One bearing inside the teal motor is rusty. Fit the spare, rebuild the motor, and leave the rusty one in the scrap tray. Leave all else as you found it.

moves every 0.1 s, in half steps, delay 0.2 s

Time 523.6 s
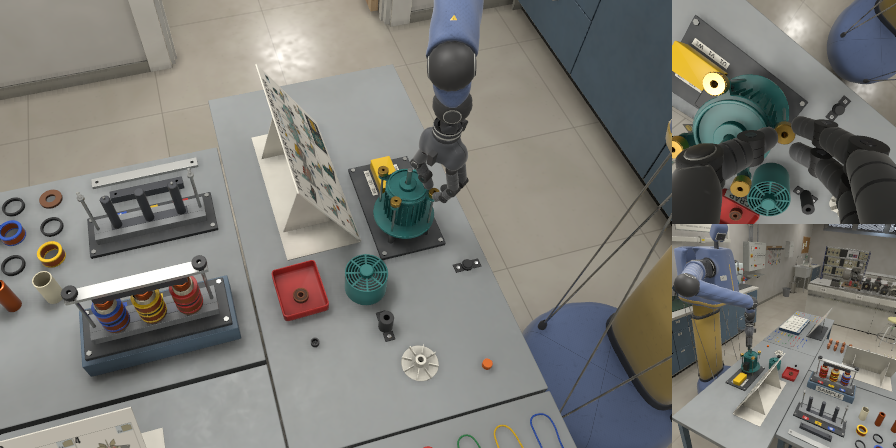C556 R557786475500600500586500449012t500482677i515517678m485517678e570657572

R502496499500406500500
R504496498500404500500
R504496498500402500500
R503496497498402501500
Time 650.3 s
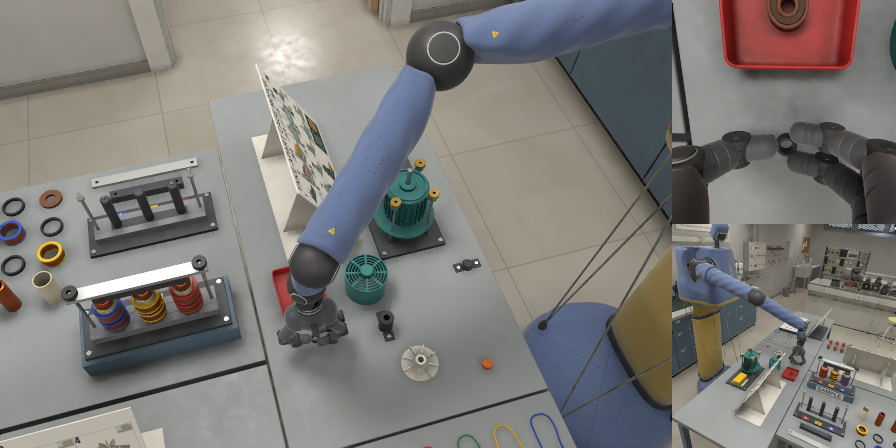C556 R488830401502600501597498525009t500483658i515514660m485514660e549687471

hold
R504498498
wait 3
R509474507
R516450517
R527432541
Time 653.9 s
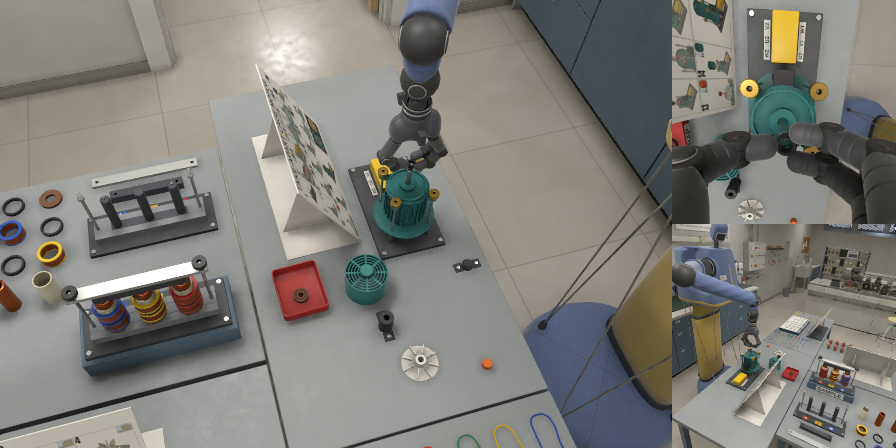C556 R543778483502600501597498526009t500482659i515514660m485514660e573647575

R502512499
R504514498
R504520498
R504526498e497512497
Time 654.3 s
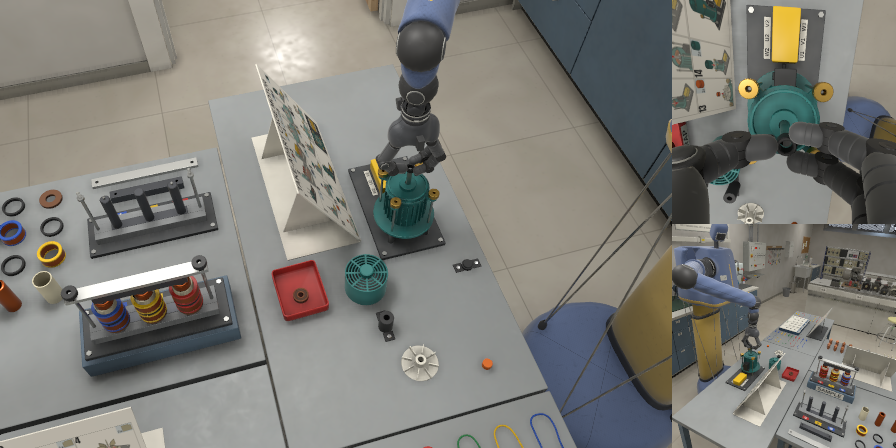C556 R543782483502600501597497526009t500482659i515514660m485514660e572649574

R504530498e497514497
R501530497e494518496
R502530499
R504524498
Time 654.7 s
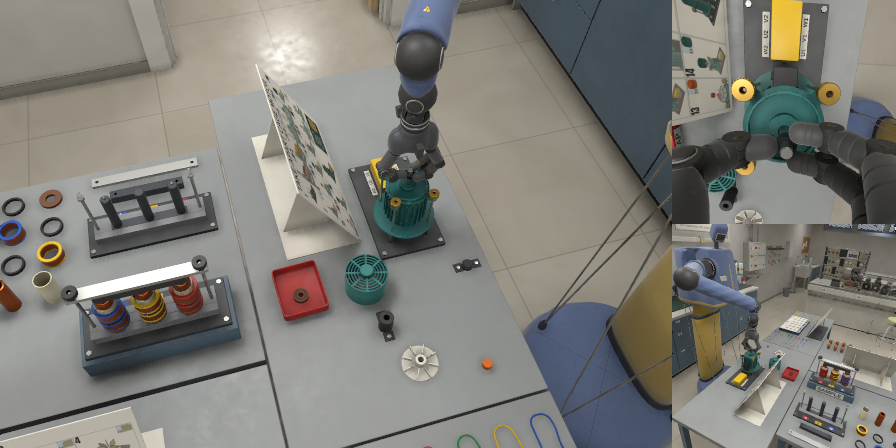C556 R543789483503600501597497526009t500482659i515514660m485514660e571651572

R506518498
hold
hold
hold
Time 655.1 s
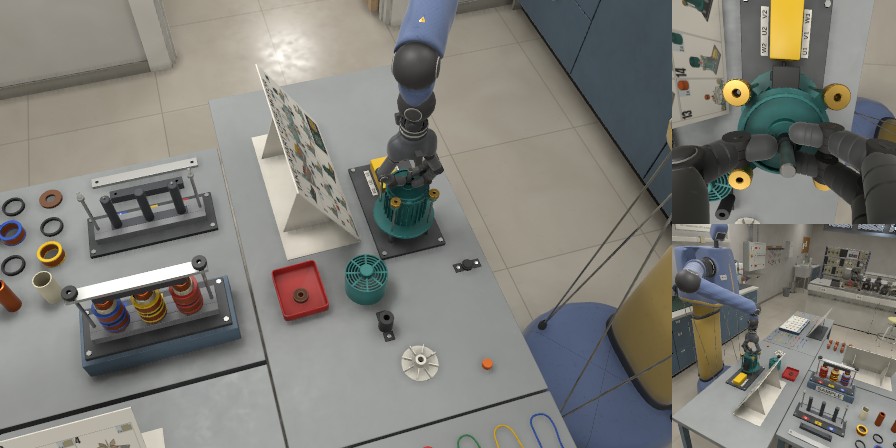C556 R543793483503600501597497526009t500482659i515514660m485514660e570654571

Rt500501500i500499500
R502498499t500501500i500499500m500499500
Rt500498500i500502500m500502500
Rt500497500i500503500m500503500
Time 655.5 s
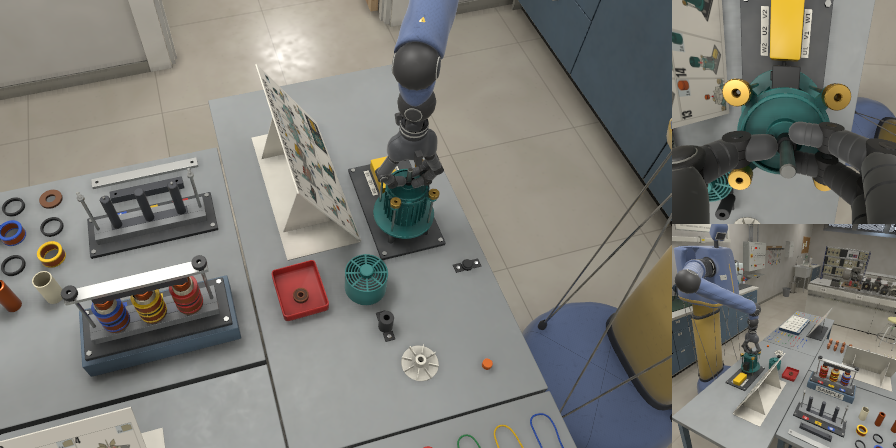C556 R543793483502600501597498526009t500482659i515514660m485514660e570654572

Rt500495500i500505500m500505500
Rt500494500i500507500m500508500
Rt500496500
Ri500504500m500504500
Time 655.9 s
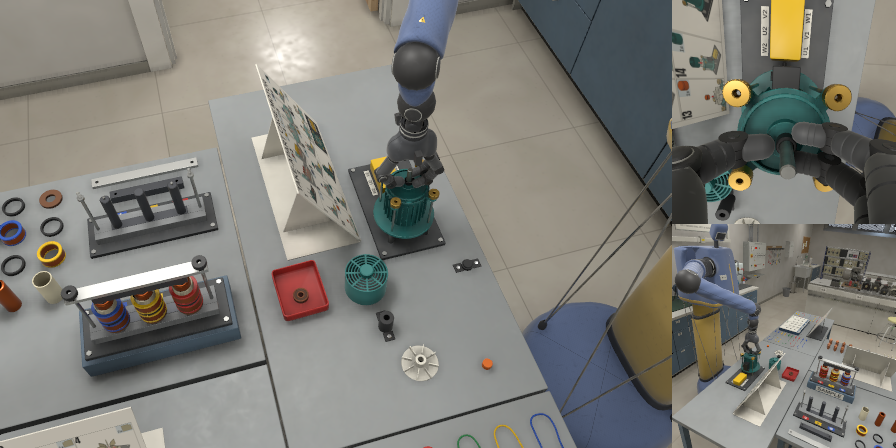C556 R543793483502600501597497526018t500478659i515518660m485518660e570654572

hold
hold
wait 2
R504474498t500498500i500502500m500502500
R504450498
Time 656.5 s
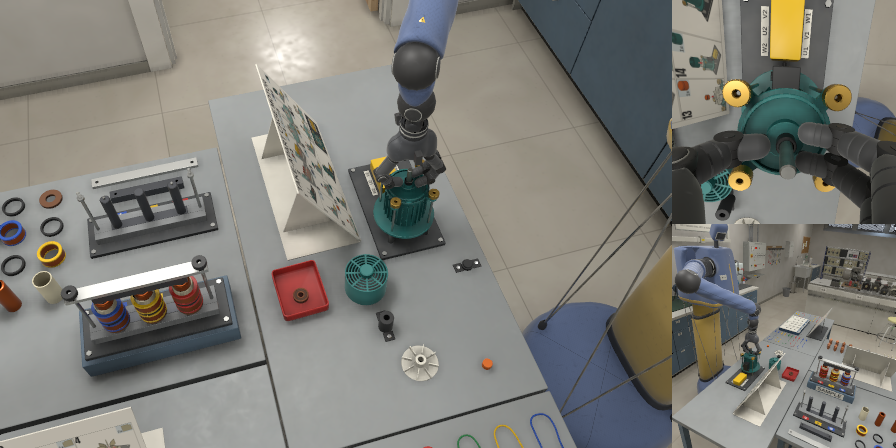C556 R543793483502600501597497526024t500476659i515522660m485522660e570654572

R503434497i500502500m500502500
R503430497e513466510
R502434488e507466501
R502442473e496474491
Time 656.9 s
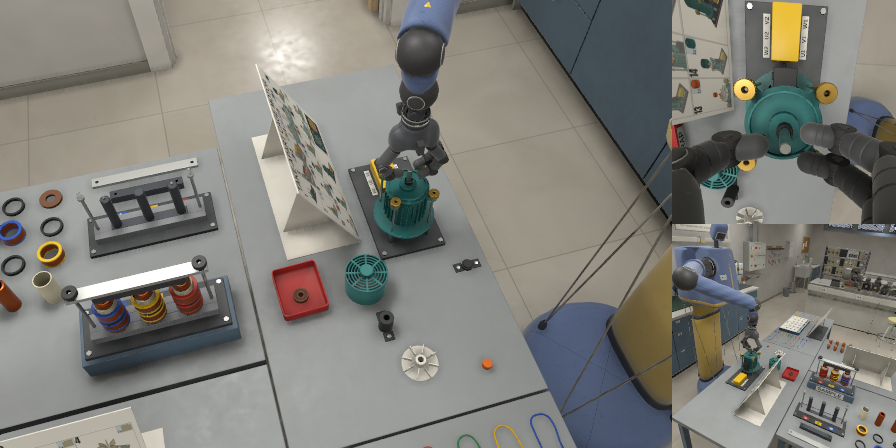C556 R543781483502600501597498526028t500474659i515524660m485524660e572648574

R502460445e476480462
R504486420e459490437
R508512402e449506422
R506524394e446514410
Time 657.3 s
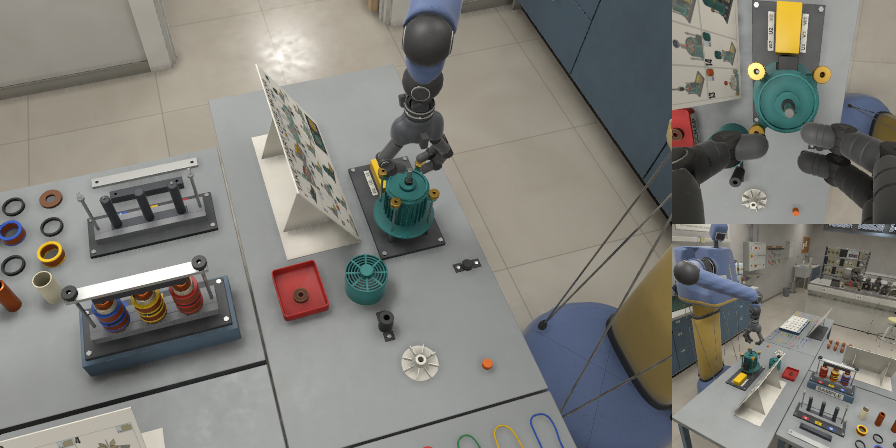C556 R543773473502600501597498526028t500474659i515524660m485524660e568643566

R508536393
R509542395
R509544399
R509548399e462538406
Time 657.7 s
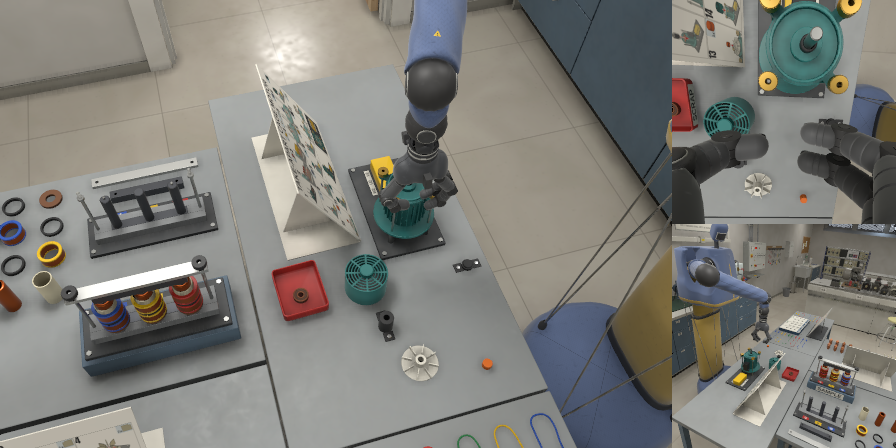C556 R544781451503600502597497525028t500474659i515524660m485524660e557647546

R507552400e466538406
R505554401e470540406
R508556402
R508556402
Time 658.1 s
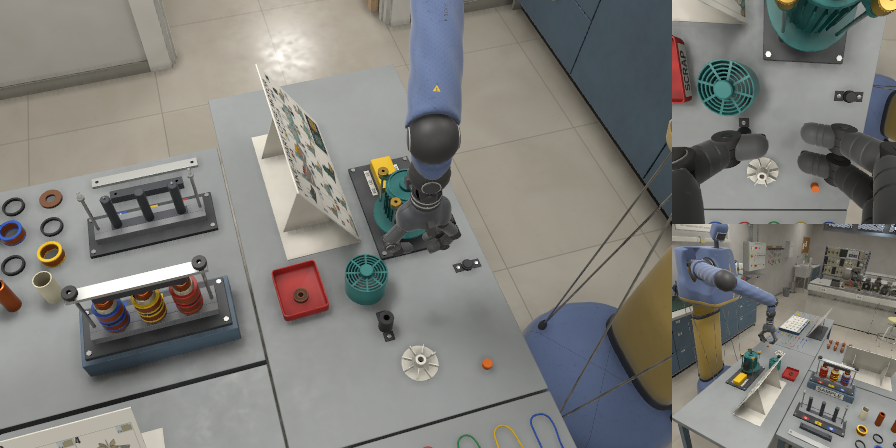C556 R545792431503600502597497526028t500474659i515524660m485524660e549655524

R508558404
R506560405
R505562407e494552405
R506564409e498550406
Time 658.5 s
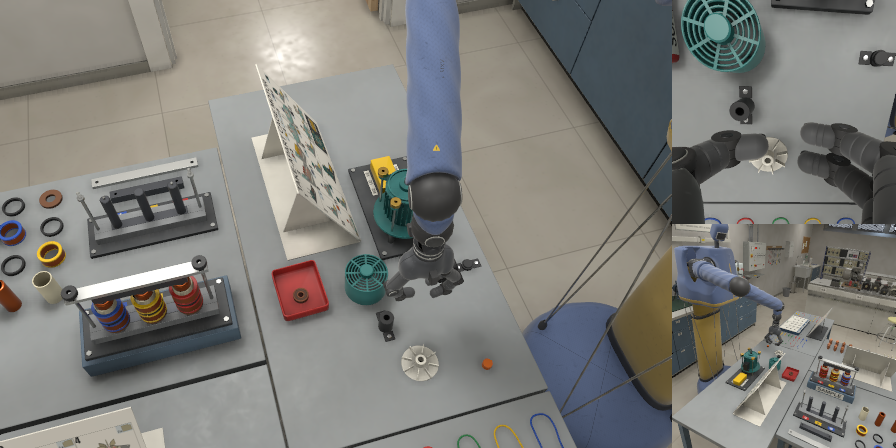C556 R546805410503600501597497526028t500474659i515524660m485524660e546666503

R506564413
R505560422
R505554448
R502540473
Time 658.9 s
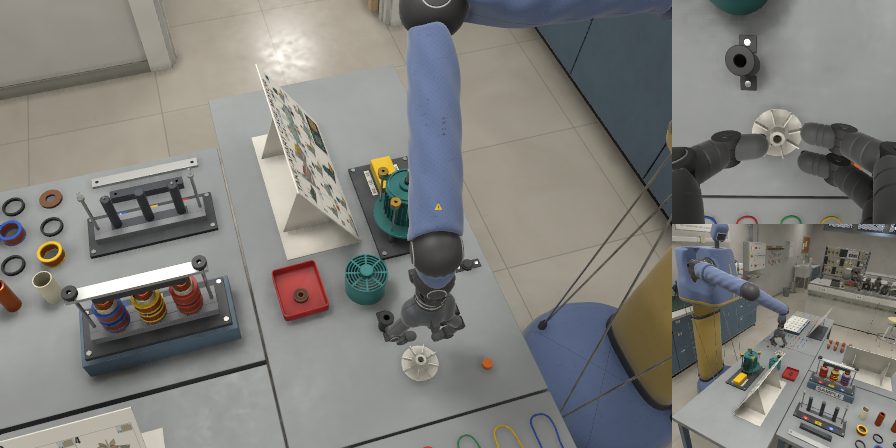C556 R547819392503600502597496526028t500474659i515524660m485524660e546676484

R501522491
hold
hold
hold
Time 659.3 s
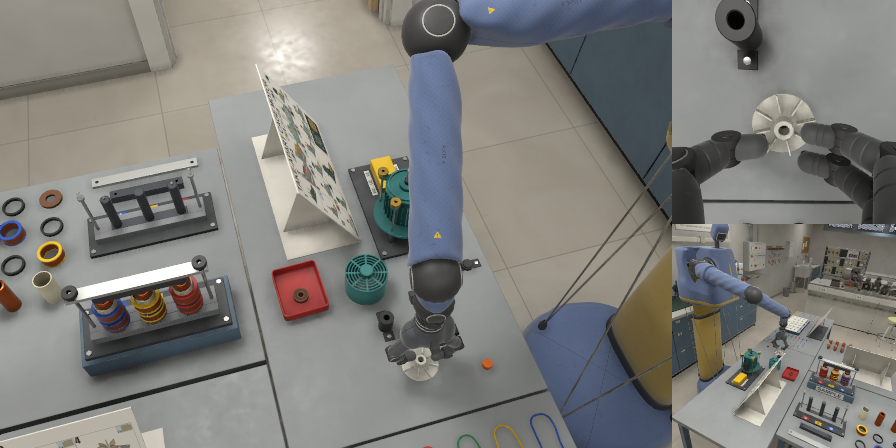C556 R547825389503600501597497526028t500474659i515524660m485524660e547681480

R504516498
R504534500
R503538501
R500528500
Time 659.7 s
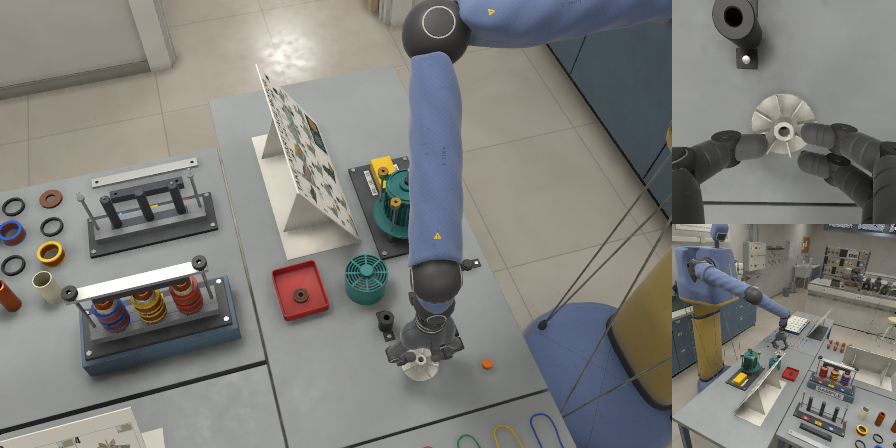C556 R547828389503600501597497526028t500474659i515524660m485524660e547684479

R504516498
hold
hold
hold
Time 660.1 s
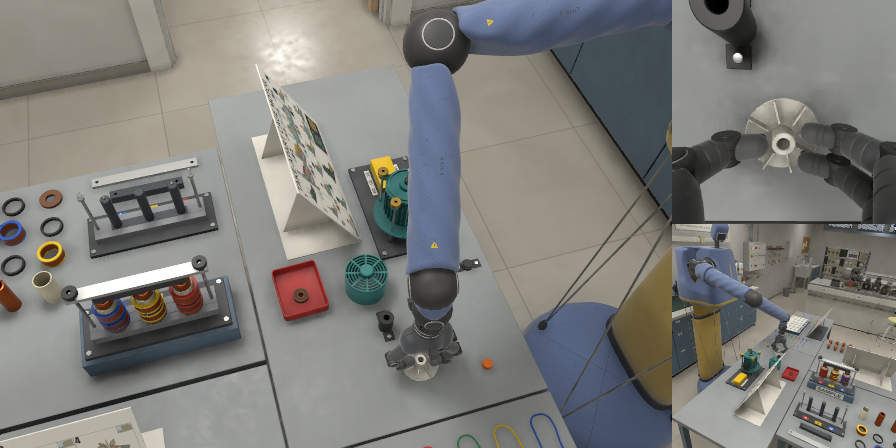C556 R547833389503600501597497526028t500474659i515524660m485524660e548687479

hold
hold
hold
R499498498
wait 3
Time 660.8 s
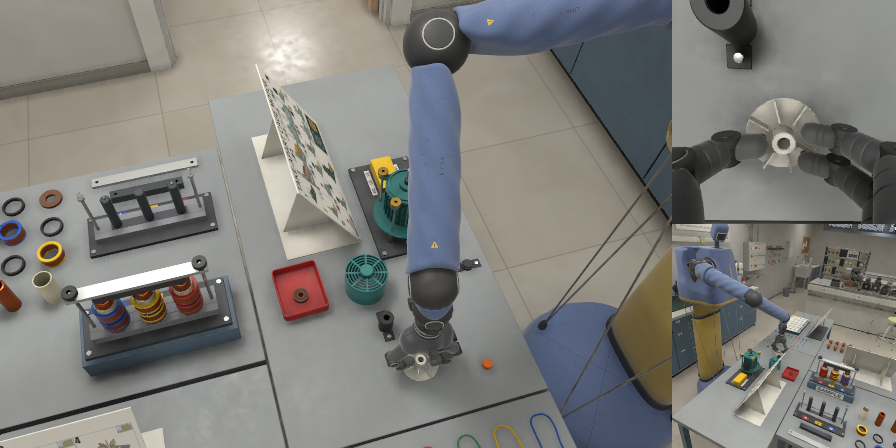C556 R547833389502600501597497526028t500474659i515524660m485524660e548687479

Rt500506500i500495500m500495500
hold
Rt500506500i500495500m500495500
Rt500504500i500495500m500495500
Ri500495500m500495500
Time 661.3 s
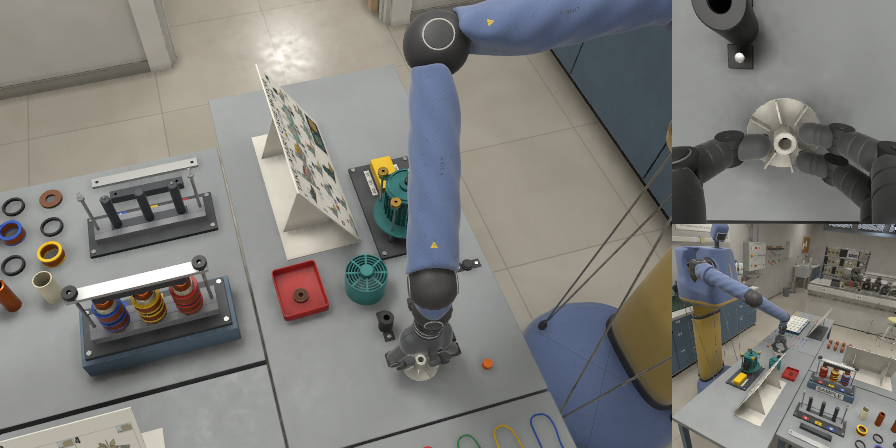C556 R547833389502600501597497526019t500479659i515521660m485521660e548687479

Rt500502500i500495500m500495500
Rt500503500i500495500m500495500
Rt500499500i500499500m500498500
Rt500501499i500499499m500499499
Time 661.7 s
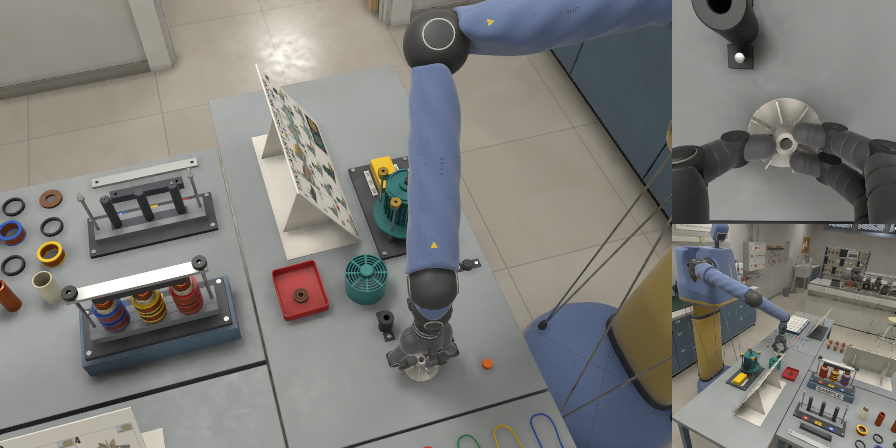C556 R547833389502600501597497526012t500481659i515516660m485516660e548687479

Rt500503497i500498498m500498498
hold
Rt500504498i500496498m500496498
hold
hold
